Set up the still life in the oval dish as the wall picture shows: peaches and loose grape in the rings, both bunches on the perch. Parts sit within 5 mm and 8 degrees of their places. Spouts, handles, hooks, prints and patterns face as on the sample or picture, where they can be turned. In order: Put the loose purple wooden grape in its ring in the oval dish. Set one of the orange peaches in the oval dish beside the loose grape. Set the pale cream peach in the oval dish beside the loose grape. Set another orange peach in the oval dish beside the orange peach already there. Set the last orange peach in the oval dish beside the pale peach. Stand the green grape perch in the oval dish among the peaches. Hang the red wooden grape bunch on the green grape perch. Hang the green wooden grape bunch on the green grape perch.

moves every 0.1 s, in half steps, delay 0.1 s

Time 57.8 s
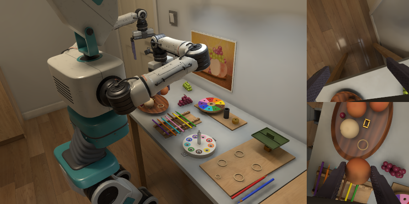C530 R497647525500600499575500566055e531578456 L474631621500600500595500532128e408575587

R483540539502492501500e481518538
R495532518
R500514504
hold
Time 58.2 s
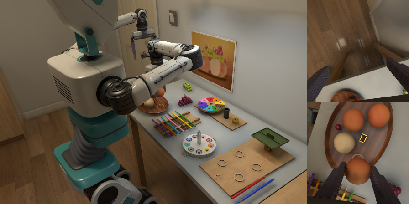C530 R493654533500600500571500570055e526581465 L474630621500600500595500532128e408575587

hold
hold
R501520498
R500542500
R500558500
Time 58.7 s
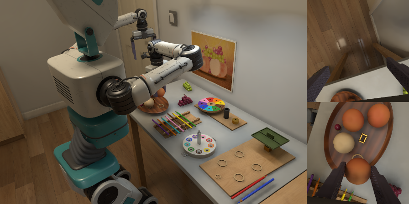C530 R493655533500600500571500570055e527582465 L474631621500600500595500532128e408575587

R500560500499500497500
R500548500
R500532500
R500514500502500501500
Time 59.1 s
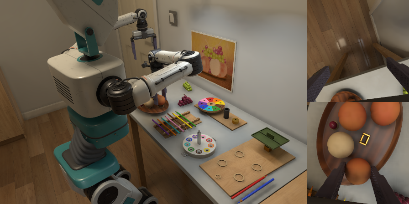C530 R493667533501600499571500570055e526588467 L474631621500600500595500532128e408575587

hold
R500500500
hold
R500500500500500500512
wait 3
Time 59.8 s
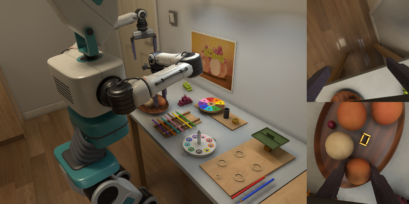C530 R493669533500600500571500570055e527589467 L474631621500600500595500532128e408575587

hold
hold
R500496500
R500480500
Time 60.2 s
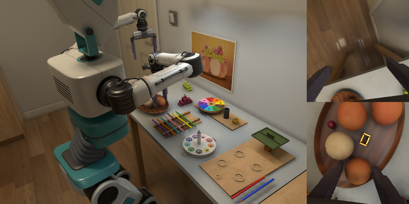C530 R493669533500600500571500570067e527589467 L474631621500600500595500532128e408575587

R501460498
R509436491
R520420481500502500464
R539428462498504499500
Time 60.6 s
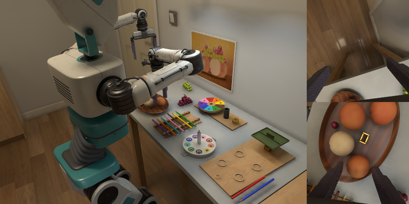C530 R494661532500600500571499570067e527585465 L474631621500600500595500532128e408575587

R559446444498504499500
R572464433499506502500
R575478427499506502500
R575490427498506499500
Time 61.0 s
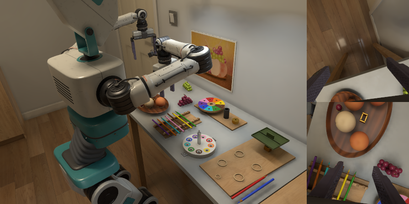C530 R505648521500600501574499567067e534579451 L474631621500600500595500532128e408575587

R577496428498506499500
R578498427498506499500e515504415
R578500427498506499500e509500414
R578500427498508499500
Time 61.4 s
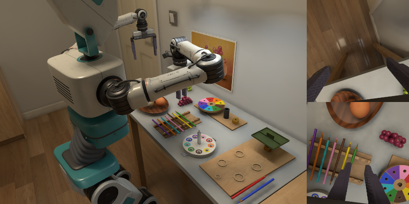C530 R522647505500600500577500564031e539581431 L474631621500600500595500532128e408575587

R578500427498508499500
R578498427500506500500
R575498427500506500500
R575500427498506499500
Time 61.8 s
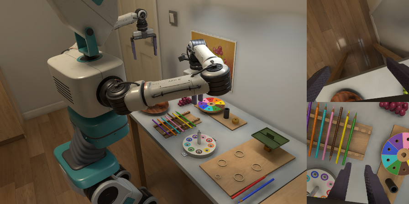C530 R539646488500600501580499560031e539583413 L474631621500600500595500532128e408575587

R577500428498506499500
R578500427498506499500
R578498427498506499500e488506456
R578498427500508500500e488502464
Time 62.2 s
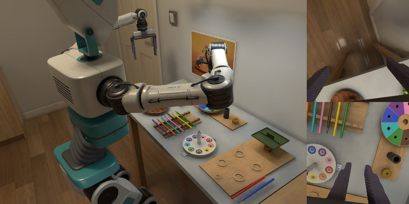C530 R556646472500600500583500556031e536586400 L474631621500600500595500532128e408575587

R578498427500508500500e488502468
R578500427498506499500
R577498428498506499500
R577500428498506499500
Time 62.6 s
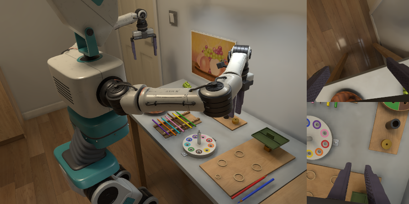C530 R573646456500600500586500552031e534587392 L474631621500600500595500532128e408575587

R577500428499506497500
R574500429499506497500
R569498433
R556498449498502499500
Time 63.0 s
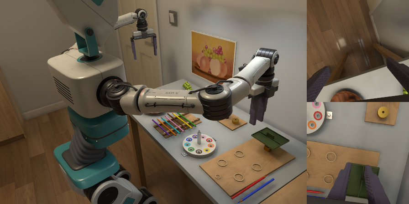C530 R589646440500600500588500548031e533588391 L474631621500600500595500532128e408575587

R539500467
R520500484
hold
hold
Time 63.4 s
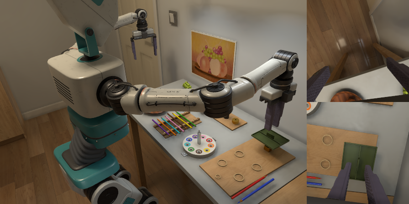C530 R598646432499600500588501547031e534588394 L474631621500600500595500532128e408575587

hold
R500516500
R501532498
R501540498
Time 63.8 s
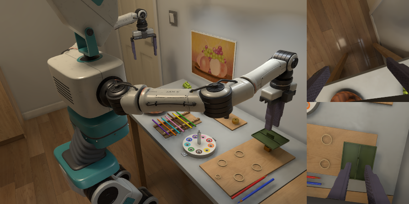C530 R598647432500600499588500547031e534588393 L474631621500600500595500532128e408575587

R500540500
R498534499
R498526499e499500497
hold
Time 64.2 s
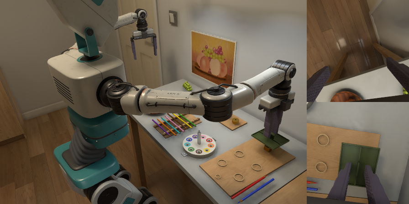C530 R598655431500600499588500547031e534591393 L474631621500600500595500532128e408575587

R501502503
hold
hold
R501500498503500499470
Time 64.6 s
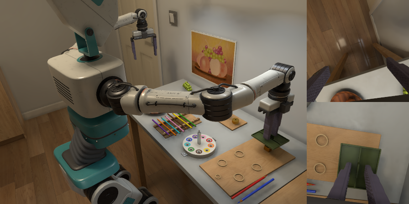C530 R598657432500600499588500547031e534590393 L474631621500600500595500532128e408575587

hold
R498500499500500500500
hold
hold
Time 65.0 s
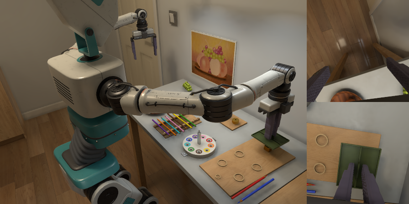C530 R598657431500600500588500547007e534590392 L474631621500600500595500532128e408575587

hold
R500498500
R500490500
R502480501
R502470501
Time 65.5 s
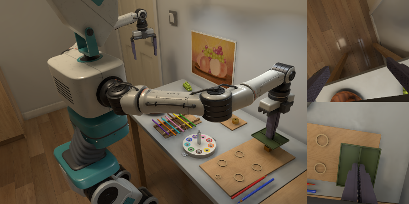C530 R598656431500600500588500547003e534590392 L474631621500600500595500532128e408575587

R499460502
R487444511
R473430524
R452436544
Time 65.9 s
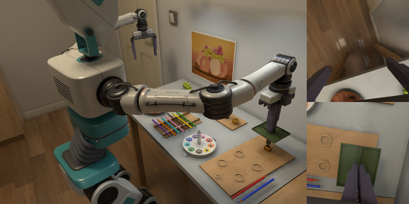C530 R597647433500600500588499547003e534588392 L474631621500600500595500532128e408575587

R434454564
R425474573
R423486576
R423494576e503490511
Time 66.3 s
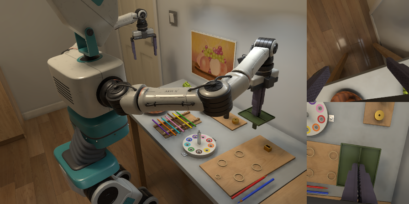C530 R584637445501600500588499547003e533585392 L474631621500600500595500532128e408575587

R420498577e505486516
R420500577
R421500575501498503500
R421500575
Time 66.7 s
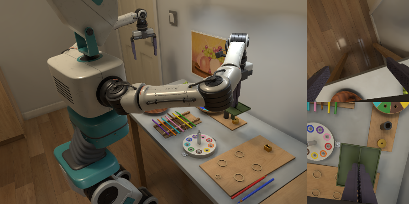C530 R567636462501600500588499547003e534583396 L474631621500600500595500532128e408575587

R423500576
R422500578
R422500578e509482558
R421500575e506480563
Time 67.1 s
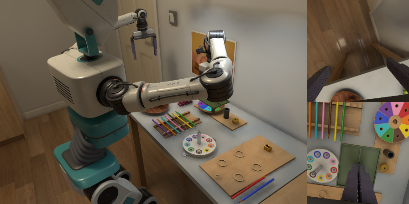C530 R550636479500600500588500548003e537581406 L474631621500600500595500532128e408575587

R421500575e504482566
R423500576500498500500
R423500576
R423500576
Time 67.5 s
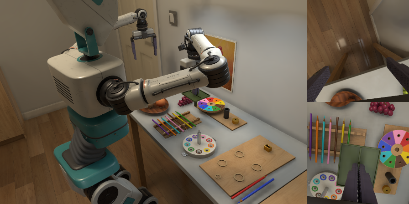C530 R533636495500600499588500548003e538576421 L474630621500600500595500532128e408575587

R421500575
R421500575
R423500576e474484584
R423500576502498501500
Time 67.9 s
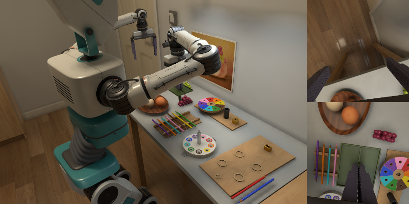C530 R516636512501600499588500548003e535574440 L474631621500600500595500532128e408575587

R423500576
R421500575
R421502575
R424506574
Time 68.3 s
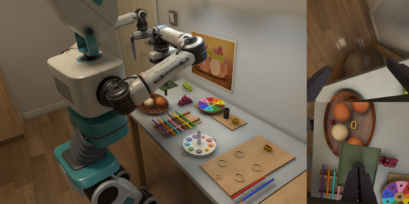C530 R499636529500600499587500549003e527572460 L474631621500600500595500532128e408575587

R430510568
R447514553
R467516534
R484512516
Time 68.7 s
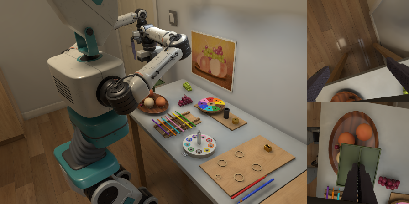C530 R484638543500600499587500549003e515573476 L474631621500600500595500532128e408575587

hold
hold
hold
R500518500
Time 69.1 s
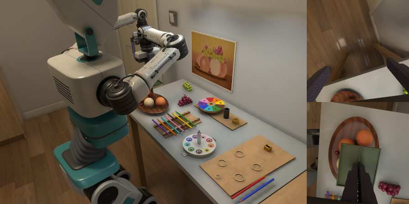C530 R482640545500600500587500549003e514574477 L474631621500600500595500532128e408575587

R502538501
R503548499
R501544498
R500534500
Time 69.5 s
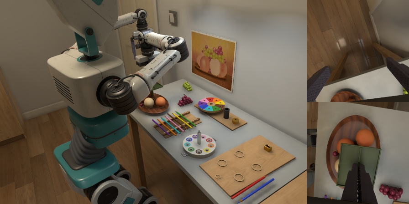C530 R482646545500600500587500549003e514577478 L474631621500600500595500532128e408575587

R500522500
R500518500
R500516500
R500518500
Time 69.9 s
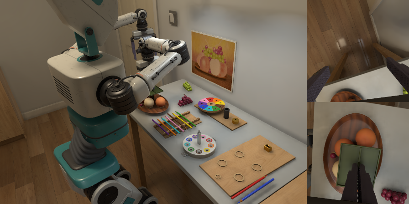C530 R482652545500600500587500549003e515580478 L474631621500600500595500532128e408575587

R500522500
R500524500
R501524498
R501518498
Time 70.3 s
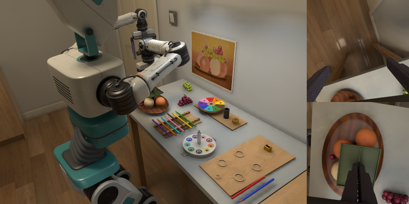C530 R482655546500600500587500549003e515581478 L474630621500600500595500532128e408575587

hold
R500508500500500500500
hold
R500510500
R500512500
R500516500
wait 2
R500508500
R500500500
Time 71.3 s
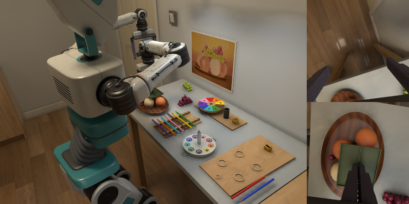C530 R482656545500600500587500549003e515582479 L474630621500600500595500532128e408575587

R500498500
hold
hold
hold
R500498500500500500521
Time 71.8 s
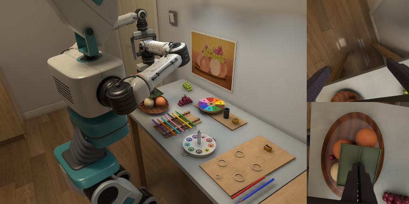C530 R482656545500600500587500549003e515582478 L474631621500600500595500532128e408575587

hold
hold
hold
hold
hold
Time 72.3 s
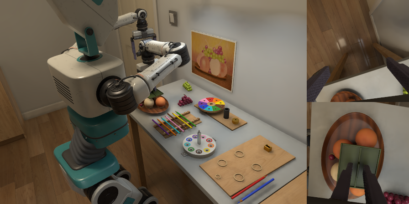C530 R482656545500600500587500549024e515582478 L474631621500600500595500532128e408575587

R501498498
R501480498
R507462499500500500540
R537458495500502500540
R574462491500504500540
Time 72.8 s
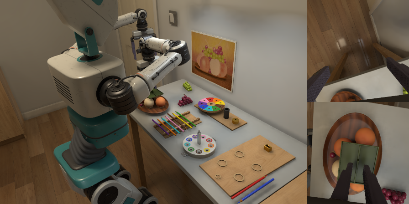C530 R483650545500600500587500549026e516580478 L474631621500600500595500532128e408575587

R597476486500504500540
R606490483500506500540
R608502482500506500540e530500462
R607508484500506500539
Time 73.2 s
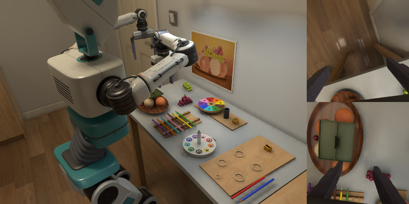C530 R505646542500600500589500545079e522578470 L474631621500600500595500532128e408575587

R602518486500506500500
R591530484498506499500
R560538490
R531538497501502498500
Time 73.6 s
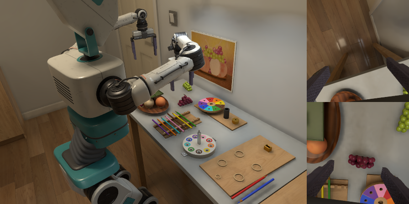C530 R526651539500600500591500542107e527581464 L474631621500600500595500532128e408575587

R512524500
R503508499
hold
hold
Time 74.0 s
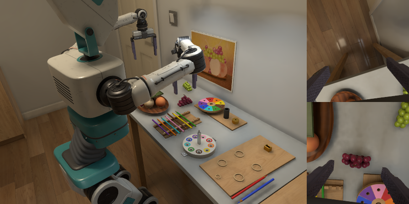C530 R528655538500600500591500541107e528584463 L474631621500600500595500532128e408575587

hold
hold
R493506487
R485512473
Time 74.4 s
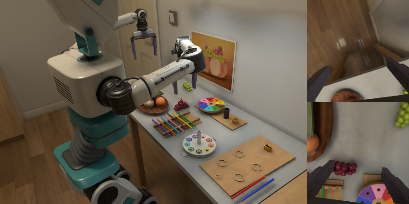C530 R528655538500600500591500541107e528584463 L474631621500600500595500532128e408575587

R475518454
R467524445
R475546459
R488566480
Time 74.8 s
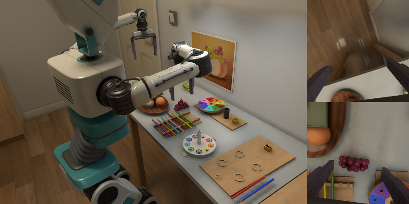C530 R522660528501600501591499541107e533584455 L474630621500600500595500532128e408575587

R497564494
R498548499
R500534500
R500526500
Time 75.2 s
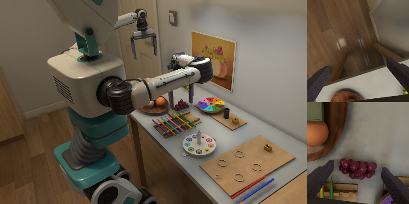C530 R521673527500600500591500541107e534590454 L474631621500600500595500532128e408575587

hold
R500504500
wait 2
R500500500500500500466
hold
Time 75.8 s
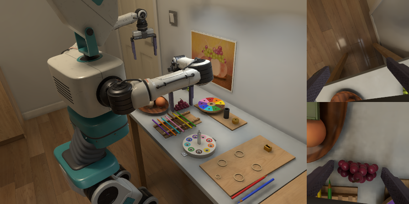C530 R522675527500600500591500541107e534592454 L474631621500600500595500532128e408575587

hold
hold
hold
hold
R500490500
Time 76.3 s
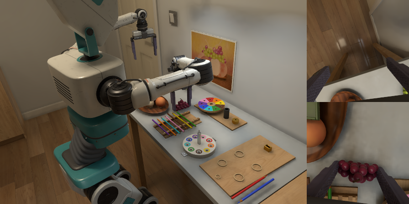C530 R522675527500600500591500541085e534592454 L474631621500600500595500532128e408575587

R500472500
R499450502500492500500
R497430501500480500500
R494422503498464499500
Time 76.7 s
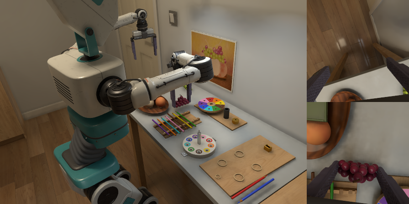C530 R521667527500600501589499545085e534589453 L474631621500600500595500532128e408575587

R489426508497448501500
R481438514499438502500
R470446517500436500500e486472517
R462452522500436500500
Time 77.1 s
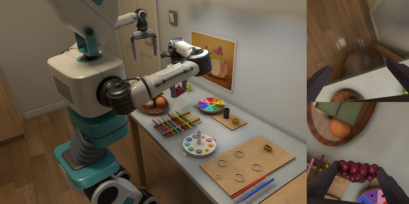C530 R518652529500600500564500577085e533583455 L474631621500600500595500532128e408575587

R454462529500434500500
R447474533500434500500
R445486533500436500500
R444492535500436500500
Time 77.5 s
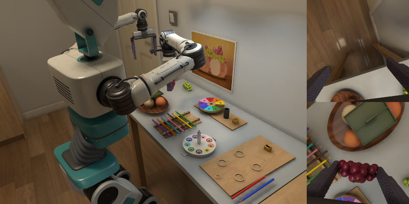C530 R508645535500600500519500598085e528579462 L474631621500600500595500532128e408575587

R444498535500436500500
R442500534502438501500
R444498535502438501500
R450498532500448500500
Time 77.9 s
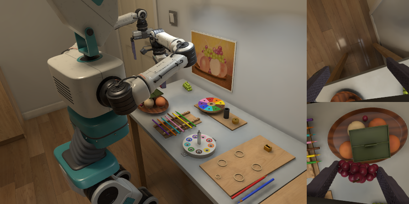C530 R495644543500600500472500596085e521580471 L474631621500600500595500532128e408575587

R457498528500466500500
R469500519502482501500
R486500508
hold
